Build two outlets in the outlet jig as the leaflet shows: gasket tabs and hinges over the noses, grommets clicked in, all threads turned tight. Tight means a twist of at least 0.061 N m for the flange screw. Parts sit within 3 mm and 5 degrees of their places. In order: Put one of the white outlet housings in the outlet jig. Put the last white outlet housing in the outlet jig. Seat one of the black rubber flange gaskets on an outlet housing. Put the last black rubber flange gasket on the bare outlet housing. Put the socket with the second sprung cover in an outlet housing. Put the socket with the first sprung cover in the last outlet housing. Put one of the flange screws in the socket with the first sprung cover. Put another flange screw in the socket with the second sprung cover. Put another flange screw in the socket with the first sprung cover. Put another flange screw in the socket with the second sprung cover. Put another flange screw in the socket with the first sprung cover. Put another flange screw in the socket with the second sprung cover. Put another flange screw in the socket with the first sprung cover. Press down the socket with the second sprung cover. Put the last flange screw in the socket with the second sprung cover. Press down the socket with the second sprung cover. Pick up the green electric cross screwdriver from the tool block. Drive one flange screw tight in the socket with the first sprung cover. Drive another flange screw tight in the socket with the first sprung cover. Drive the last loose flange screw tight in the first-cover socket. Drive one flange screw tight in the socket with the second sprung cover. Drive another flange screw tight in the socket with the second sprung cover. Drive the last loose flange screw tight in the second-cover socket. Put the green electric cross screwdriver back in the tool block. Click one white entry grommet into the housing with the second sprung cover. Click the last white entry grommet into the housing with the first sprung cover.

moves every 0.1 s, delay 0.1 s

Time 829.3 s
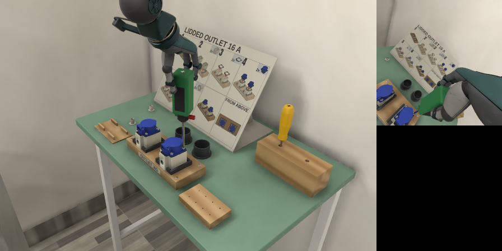C533 R503582428498600504569498573038t506519624i523568625m507574626e458455368

hold
hold
R503499497499500499500
R501499499499498499500
R500499500499497499500
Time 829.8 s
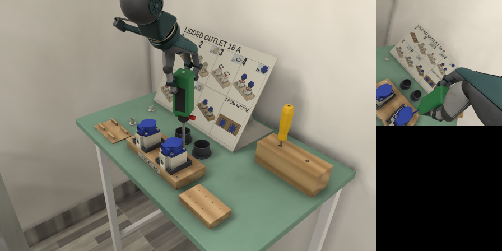C533 R503582428499600504568498573038t506518624i523568625m507574626e458455368

R500498499499498499500
R501497498499499499500
R502496497
R503495497
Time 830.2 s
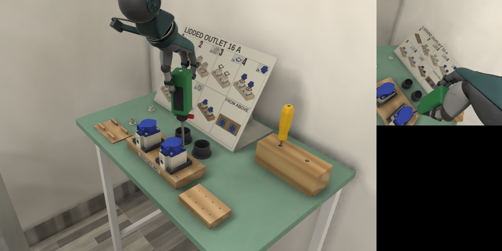C533 R502582429501600502564498577038t508518624i523569625m507574626e457454368

R505495496501503501500
hold
hold
hold
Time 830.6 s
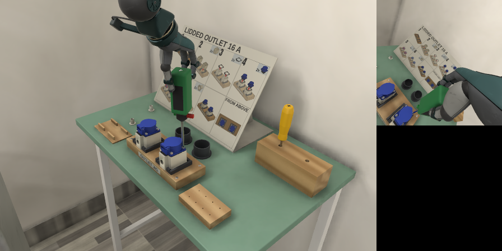C533 R502582429500600502565498576039t509518624i523569625m507574626e457454368

R503496496499499499500
R503496496498497497500
R503497496498496497500
R503497497498496497500
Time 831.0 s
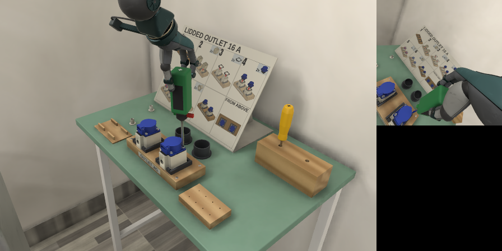C533 R502581429502600501562498578039t510518624i523569625m506574626e457454368

R503497497498496497500
R502498497497496497500
R502498497497496498500
R502498497498496498500
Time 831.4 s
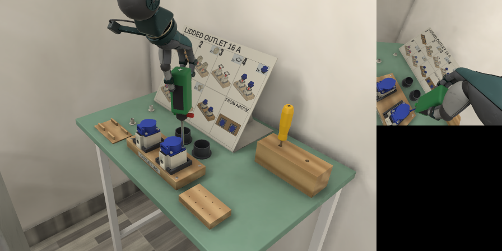C533 R502581429507600497555498583039t513517624i523569625m506574626e457454368

R502498497499498498500
hold
hold
R502498497499499499500
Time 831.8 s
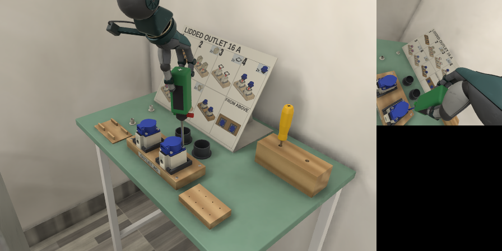C533 R502581429510599496551499586039t514517624i523569625m506573626e456454368

R502498498498498498500
R502499498498497498500
R501499498498497498500
R501499497498497498500
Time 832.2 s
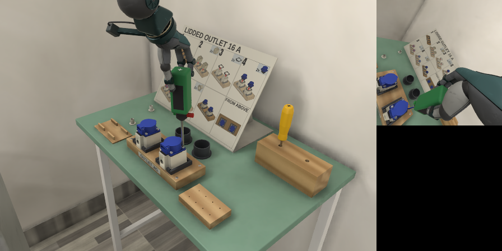C533 R502581429512599494548499588039t515517624i523569625m506573626e456454368

R501499497499497498500
R502499498
hold
hold
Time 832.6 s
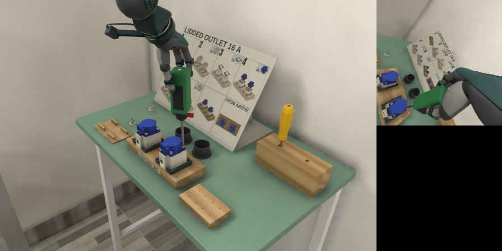C533 R502581429515599493544500590039t516517624i523570625m506573626e456454368

hold
R501499498498497498500
R501500498497494496500
R501500498496493496500t503512498i499497499
R500499498496493496500
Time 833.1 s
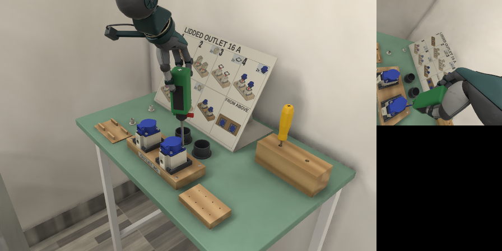C533 R502581428519598492539500592039t517518625i523570625m505572626e456454369

Rt500512499m501493498
hold
R501499499500500500500
Rt498511498i500497500
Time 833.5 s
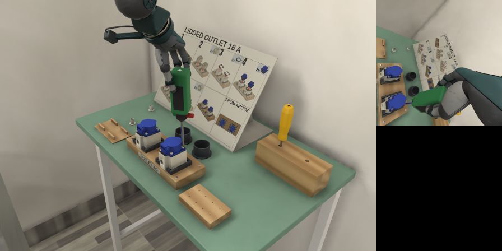C533 R502581428523597490533502594038t518518625i523570625m506572626e456454369

hold
R501498499499498498500
R500498499498495497500
R499498499497494497500
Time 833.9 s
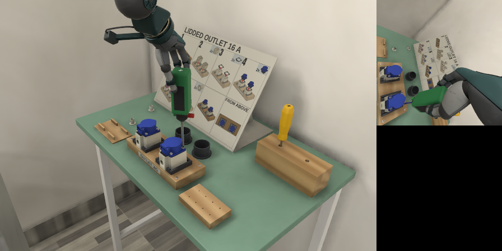C533 R503581428525596490531502595038t518518625i523571625m506572626e456454369

R500499499497494497500
R500499499t497511498
hold
hold
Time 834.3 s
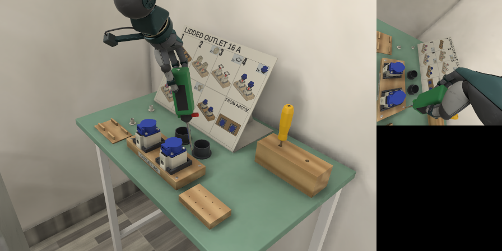C533 R503581428529595488525504597038t517518625i523571625m506572626e455454369

R511492496503507503500t498515497i500495499m499490497
R523485491505515505500t499527492i499489497m499484494
R535483487507519506500t501540486i498482495m499478491
R545485486506520506500t502541485i498482495
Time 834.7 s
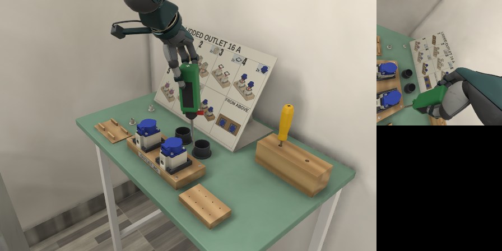C533 R509578426522597489539501592037t516519624i523570625m506572626e456453366

R554492490504516503500i498481495m499477490
R560499494501511501500
R563501495500509500500
R563501494500508499500
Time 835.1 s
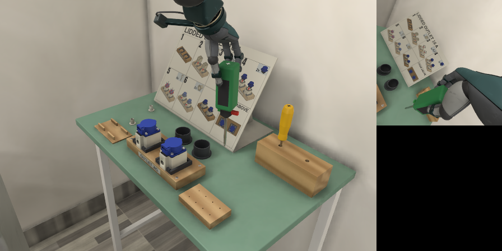C533 R532575423514598490559500581036t515520624i523570625m505572626e465456364

R562501494500507499500
R561500494500506499500
R559501495500506499500
R555501496500505499500
